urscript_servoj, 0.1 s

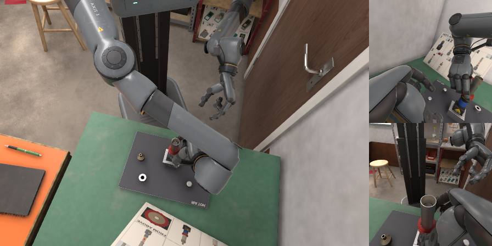R joints 73 9 -70 37 103 -110 -88, 522 -62 128, -25 -46 -85, -80 60 -9, 19, tips 17 21 123, 26 70 125, 6 44 74, -13 40 66. L joints -18 43 -36 135 -5 -35 96, 433 81 167, 24 -75 -61, -95 -30 0, 28, tips 17 -16 123, 26 -76 125, 6 -44 74, -13 -40 66. Torso joints 696. Camera 744 -187 864, -37 22 -90, 33 94 10
servoj([1.2719, 0.1624, -1.2253, 0.6518, 1.8029, -1.9256, -1.5395]) # right
rq_move(205) # right
set_thumb([0.017, 0.021, 0.123]) # right
set_index([0.026, 0.070, 0.125]) # right
set_middle([0.006, 0.044, 0.074]) # right
set_ring([-0.013, 0.040, 0.066]) # right
servoj([-0.3208, 0.7533, -0.6233, 2.3495, -0.0950, -0.6161, 1.6733]) # left
rq_move(181) # left
set_thumb([0.017, -0.016, 0.123]) # left
set_index([0.026, -0.076, 0.125]) # left
set_middle([0.006, -0.044, 0.074]) # left
set_ring([-0.013, -0.040, 0.066]) # left
set_torso([0.696])

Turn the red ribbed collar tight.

servoj([1.2710, 0.1681, -1.2220, 0.6593, 1.8064, -1.9241, -1.5288]) # right
rq_move(247) # right
set_thumb([0.018, 0.035, 0.120]) # right
set_index([0.025, 0.057, 0.121]) # right
set_middle([0.006, 0.044, 0.072]) # right
set_ring([-0.013, 0.040, 0.062]) # right
set_index([0.026, -0.077, 0.125]) # left
